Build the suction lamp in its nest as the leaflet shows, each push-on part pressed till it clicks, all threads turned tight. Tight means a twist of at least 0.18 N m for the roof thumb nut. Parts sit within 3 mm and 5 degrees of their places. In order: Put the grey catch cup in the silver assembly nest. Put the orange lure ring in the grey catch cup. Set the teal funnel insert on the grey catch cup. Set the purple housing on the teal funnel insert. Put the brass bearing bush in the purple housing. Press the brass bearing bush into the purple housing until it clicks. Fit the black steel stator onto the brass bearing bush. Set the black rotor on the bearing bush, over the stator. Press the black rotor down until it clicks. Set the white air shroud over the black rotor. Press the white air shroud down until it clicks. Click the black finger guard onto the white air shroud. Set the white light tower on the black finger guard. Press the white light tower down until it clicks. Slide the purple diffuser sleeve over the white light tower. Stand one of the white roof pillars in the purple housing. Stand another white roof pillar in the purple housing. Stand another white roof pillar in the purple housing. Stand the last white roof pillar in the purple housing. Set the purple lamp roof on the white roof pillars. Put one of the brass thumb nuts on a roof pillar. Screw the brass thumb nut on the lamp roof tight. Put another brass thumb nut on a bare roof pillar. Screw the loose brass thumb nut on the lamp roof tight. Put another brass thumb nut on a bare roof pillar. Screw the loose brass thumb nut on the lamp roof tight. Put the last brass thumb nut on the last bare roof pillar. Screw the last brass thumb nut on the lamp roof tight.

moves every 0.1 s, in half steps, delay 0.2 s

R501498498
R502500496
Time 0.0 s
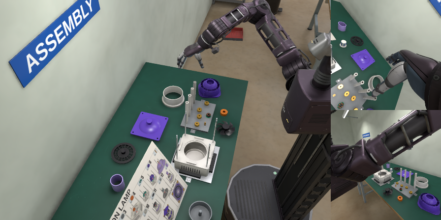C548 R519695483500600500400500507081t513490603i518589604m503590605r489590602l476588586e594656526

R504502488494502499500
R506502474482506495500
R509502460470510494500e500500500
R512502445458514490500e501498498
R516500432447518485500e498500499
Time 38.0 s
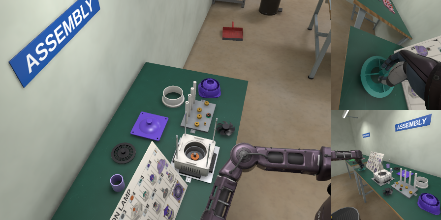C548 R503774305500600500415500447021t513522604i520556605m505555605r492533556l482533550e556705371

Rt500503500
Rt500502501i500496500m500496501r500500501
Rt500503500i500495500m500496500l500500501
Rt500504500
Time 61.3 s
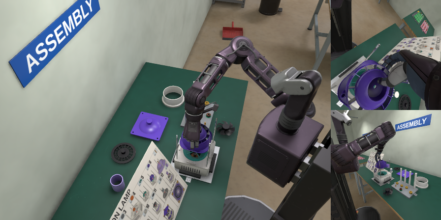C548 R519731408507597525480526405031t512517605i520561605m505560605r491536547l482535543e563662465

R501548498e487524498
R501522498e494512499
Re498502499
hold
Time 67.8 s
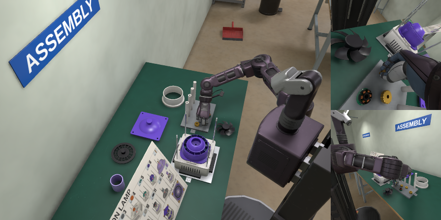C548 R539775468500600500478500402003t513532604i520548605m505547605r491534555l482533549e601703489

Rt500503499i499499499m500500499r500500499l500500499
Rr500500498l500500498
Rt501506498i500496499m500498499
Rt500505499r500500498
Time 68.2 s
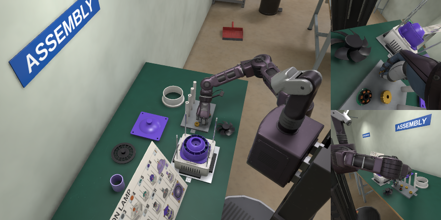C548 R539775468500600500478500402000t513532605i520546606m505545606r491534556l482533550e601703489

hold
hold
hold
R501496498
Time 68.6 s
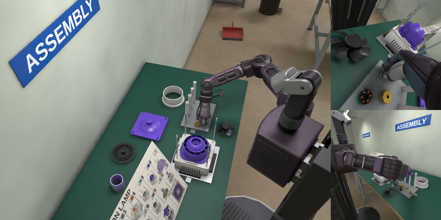C548 R539775468500600500478500402000t513534605i521545606m505545606r491534553l482533548e601703489

R501490498
R499476497
R499464497e505476503
R501464498
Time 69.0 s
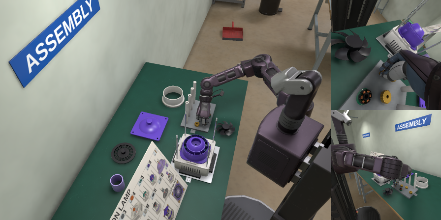C548 R539774468500600500478500402000t513534605i521545606m505545606r491534553l482533548e601703489

R501472498
R499484497
hold
hold
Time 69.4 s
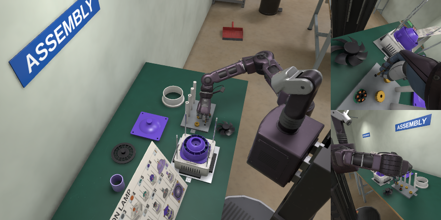C548 R539767468500600500478500402000t512534605i521545606m506545606r491534553l482533548e602699490

hold
hold
R501484498
R500464496
R497438492
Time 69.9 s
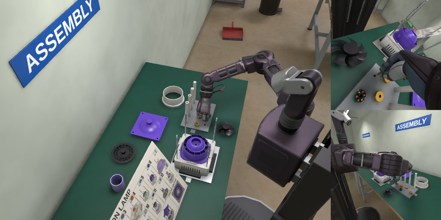C548 R539766468500600500478500402000t512534605i521545606m506545606r491534553l482533548e602699490

R496418485
R491408473498500499500e503450499
R489408461497500501500e499450497
R482414446e491458495
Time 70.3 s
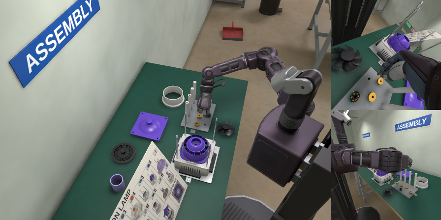C548 R538754467500600501478501402000t512534605i521545606m506545606r491534553l482533548e604693490

R479424435497500501500e483462494
R475434425e471460490
R472442418497500501500
R471448416496500503500
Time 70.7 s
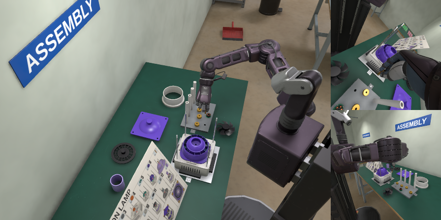C548 R535736457499600499478499402000t512534605i521545606m506545606r491534553l482533548e602683489

R472450414495500502500
R470456413495500502500e454466479
R469470410
R471504416497500501500
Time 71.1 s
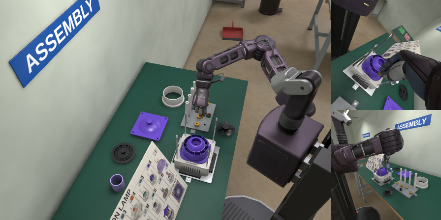C548 R529724439498600497478497403000t512534605i521545606m506545606r491534553l482533548e593676486

R474540427496500503500
R484570452e462526492
R494584477e476536499
R499570493e486536502
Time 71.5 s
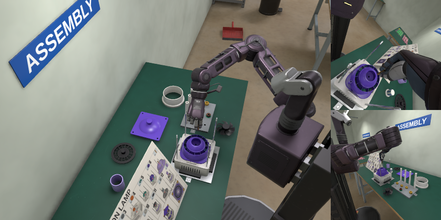C548 R522724421497600495478495403000t512534605i521545606m506545606r491534553l482533548e581673481

R501546498e493522501
R501520498e499510502
Re498502499
hold
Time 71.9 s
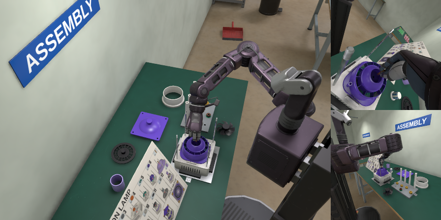C548 R521739419497600494478494403000t512534605i521545606m506545606r491534553l482533548e577680481

R499500497
R499500497
hold
hold
R499500497
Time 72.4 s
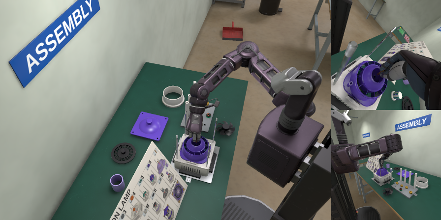C548 R521739419497600494478494403000t512534605i521545606m506545606r491534553l482533548e577680481

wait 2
R500508500
R500518500499500502500
R500520500
R500516500
R499514497
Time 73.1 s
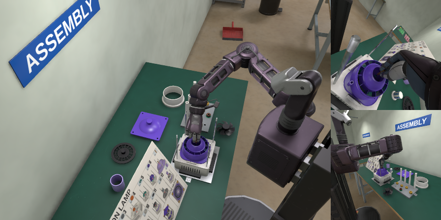C548 R521741419496600494478493403000t512534605i521545606m506545606r491534553l482533548e577681481

R499510497500500500500
R499506497
hold
hold
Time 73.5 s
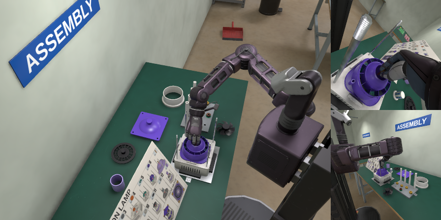C548 R521744419496600494478493403000t512534605i521545606m506545606r491534553l482533548e577684482

hold
R499502497
R499504497
R501504498
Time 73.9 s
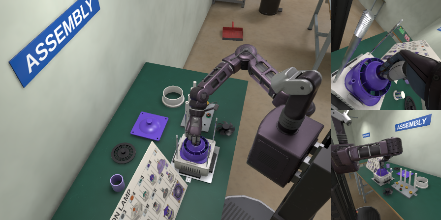C548 R521745419496600494478493403000t512534605i521545606m506545606r491534553l482533548e577684482

hold
hold
hold
Rt500503499i499498499m500499499l501500499
R499498497t500499500i499501500m500503500r500500501l501500500
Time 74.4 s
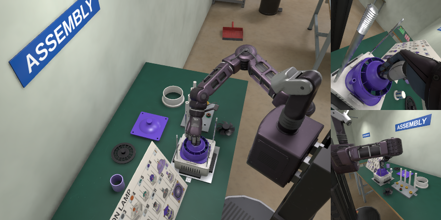C548 R521746419496600494478493403000t512534605i521545606m505544606r491534553l482533548e577684482

Rt500495500i500505500m500506500r500500502l500500501
Rt500493500i500506500m500507500
Ri500506499m500506500l500500502
Ri499503500m500503500r500500501
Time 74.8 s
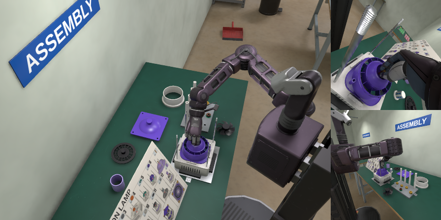C548 R521745419496600494478493403004t512531605i521548606m505548605r491534554l482533549e577684482

Ri499501500
hold
Rt500497500
R500498496m500502501
R500496496
Rt500497501
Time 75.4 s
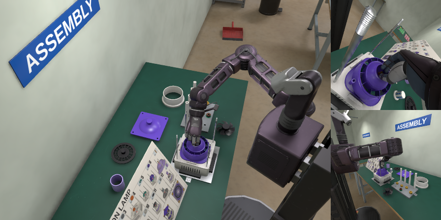C548 R521745419496600494478493403011t512528604i520552606m505551605r491534556l482533550e577684482

hold
R499500497
Rt501498500
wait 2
R499494497t500499500
R499488497
R499486497
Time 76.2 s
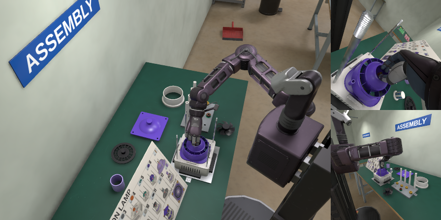C548 R521745419496600494478493403013t513526604i520552606m505552605r491534556l482533550e577684482

R501486498t500501500
Rm500499500
hold
hold
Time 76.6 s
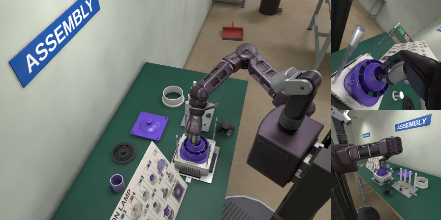C548 R521742419496600494478493403014t513526604i520552606m505553606r491534556l482533550e577683482

Rt503502500i501504501m500501500
Rt522511498i502521501m500513503r500500504l500500501
Rt537526488i503544493m500540502r499508529l500500513
Rt537539474i502554482m499562490r495543545l494519534
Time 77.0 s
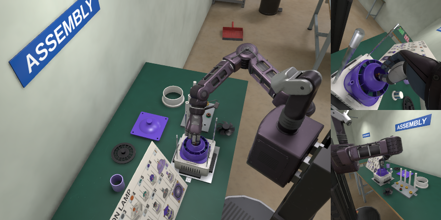C548 R521742419496600494478493403014t515527604i520555606m505553606r491534556l482533550e577683482

Rt518545464i500544478m498555482r494580525l486555530
Rt498538468m498536479r495574500l483564509
Rt491522481r498543485l489549488
Rt494508494i499499501m500505495r500512492l497521487
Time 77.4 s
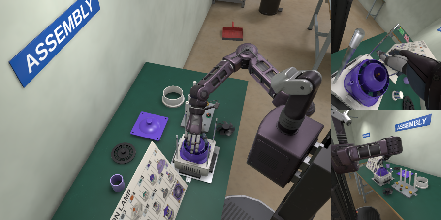C548 R521742419496600494478493403031t557571575i522613589m504617596r486592600l472567589e577683482

Rt498495505i494481515m499484511r501496503l500506496
Rt495482511i492453523m499439515r502462514l501487509
Rt486471510i494434516m501416487r505428496l509450510
Rt476463501i498444505m502434463r505429465l514435485
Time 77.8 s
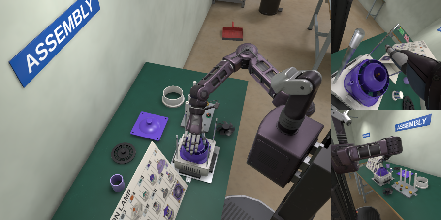C548 R521742419496600494478493403016t549583567i518607595m503616597r486611591l466600575e577683482

Rt477469494m502471462r503459459l512451467
Rt483479494i501486497m501494481l508482468
Rt491492497i500495499m500499493r501499492l503498485
Rt497497499i500499500r500500495l501500495
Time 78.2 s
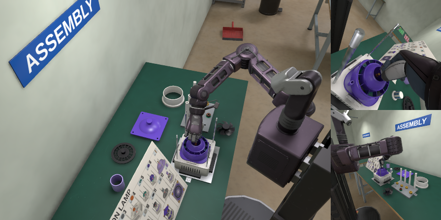C548 R521742419496600494478493403000t525544570i514544606m505537567r491534563l480533560e577683482

R498502495501500498500t499499499i500498499m500500499r500500496l500500498
R498508495506500496500t499499499
R498516495509500496500i500499500
R496522494509500496500t499499500i500499500
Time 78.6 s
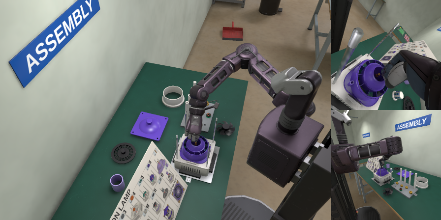C548 R521742419497600494478493403000t519538568i514540605m505537563r491534556l481533551e577683482

R498522495506500496500
R499520497i500499500e491500495
R501520498i500502501
R500526500501500498500
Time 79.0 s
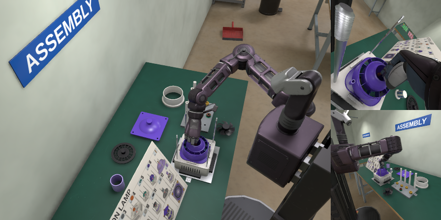C548 R520746418499600499478499402000t518537568i515537604m505537563r491534556l481533550e574682480

R501528503
hold
hold
hold
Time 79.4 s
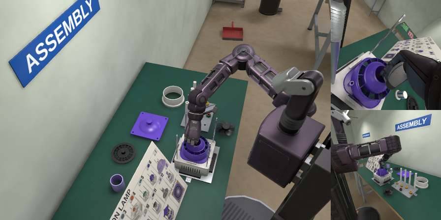C548 R520747417499600500478499403000t518537568i516534602m505537563r491534556l481533550e573682479

R502508505i498508503
R502490505
R501474503i498509503
R501464498i498507502
R502474496i499500500
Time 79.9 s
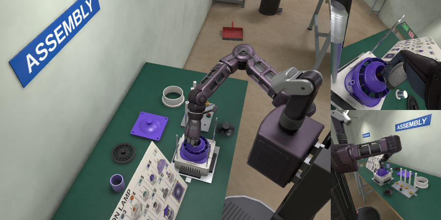C548 R520746418500600500478500402000t518537568i515539604m505537563r491534556l481533550e573681479

Ri501497499
Ri501496499
hold
hold
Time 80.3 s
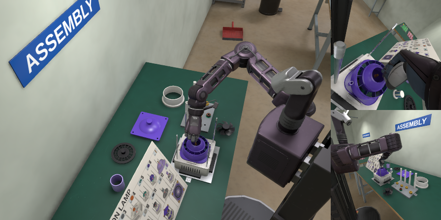C548 R521741418500600500478500402000t518537568i514543605m505537563r491534556l481533550e574679479

Rt500500507i499507502
Rt498493524i498523503
Rt496473535i498538501l501500500
Rt496457527i499540497
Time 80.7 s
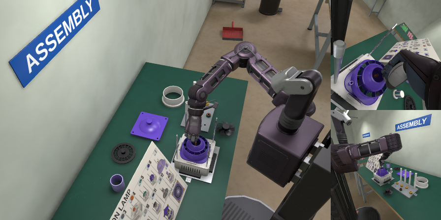C548 R521741418500600500478500402000t518537572i514545606m505537563r491534556l481533550e574679479

Rt497461512
Rt498476500
Rt499490498
Rt500496499
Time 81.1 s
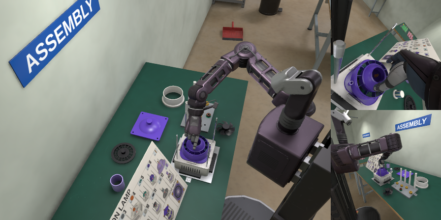C548 R521741418500600500478500402053t513496604i513586605m505537563r491534556l482533550e574679479

hold
hold
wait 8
R499484497t500503501i500497501e502484496
R500464500t500517501i500488501
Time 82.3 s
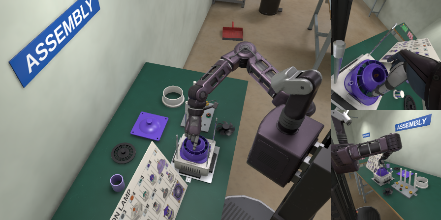C548 R521741418500600500478500402060t513490603i513588604m505537563r491533556l482532550e574679479

R504438506t500517501i500488501
R507422517502502501500t500514501i500489500
R518424540500506500500t500513500i500490500e547466513
R526442565501508498500t500514500i500489500e563478521
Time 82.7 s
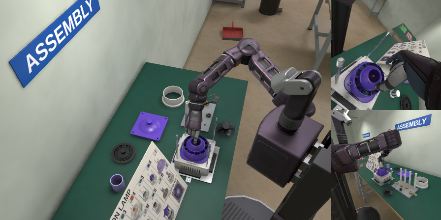C548 R521731420500600500478500403039t513505604i513576606m505537563r491533556l482532550e576675479

R530474582501510498500t500513500i500489500e570500526
R533504590500510500500i500488500e569520528
R534522591500510500500t500500499i500496499m500500499r500500499l500500499e570526526
R535530590501510498500t500502500i500495500m501500500r500501500e565528522
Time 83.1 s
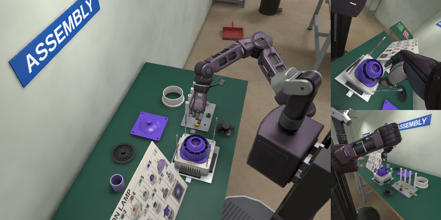C548 R527722435500600500471500404018t513520605i513563606m505537563r491533556l482532550e589671483

R534532589501512498500t500503499i500496499m500500499r500500499e559528516
R532530588500512500500m500500498r500500499l501501499e556528513
R534534589502510501500t500501500m499500500r501500500l501500500e549528509
R533538586503510499500t500501500i500498500m500500499r500500499l501500500
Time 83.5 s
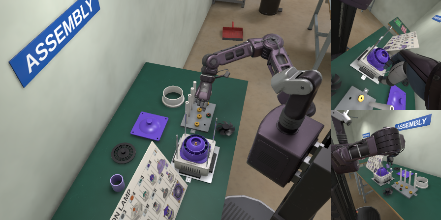C548 R534728455500600499463499407011t513522604i513556605m505537562r492534555l482533550e603677488

R529548580501510498500i500499500m500500501r500500501l500500501
R526560572501508498500m500500499r500500499l500500499
R520574557502506501500t500499500i500502500m500500502r500500501l500500501
R516586544502506501500i500502501e505536503
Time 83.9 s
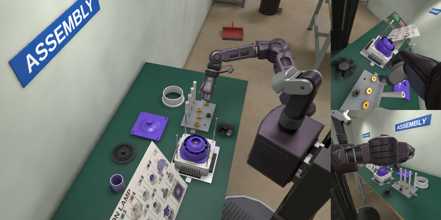C548 R542738473500600499457499410009t513524604i513555605m505536561r492534555l482533550e613684490

R512592526l500500501e499536502
R505588512e488536501
R501570503
R499544497
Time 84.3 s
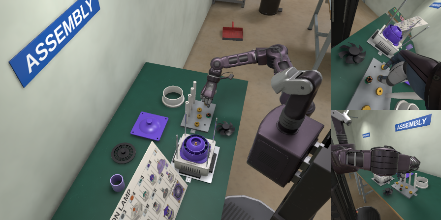C548 R545757482500600499454499411011t513523604i513557606m505536563r492534556l482533550e614692490

R499520497
hold
hold
hold
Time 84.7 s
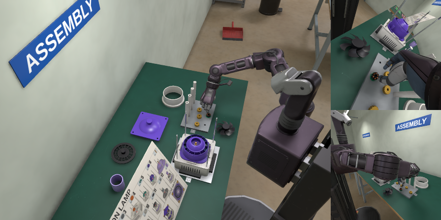C548 R545765483500600500454500411011t513523604i513557606m505536563r492534556l482533550e612697490

hold
R501508498
R501520498
R500528500
R498528499
R498526499
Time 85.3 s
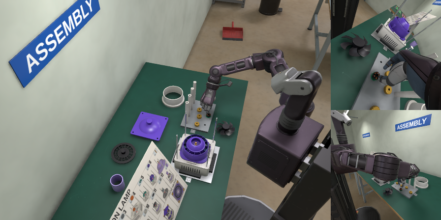C548 R545767483500600500454500411011t513523604i513557606m505536563r492534556l482533550e612698490

R499520497
R501512498
hold
hold
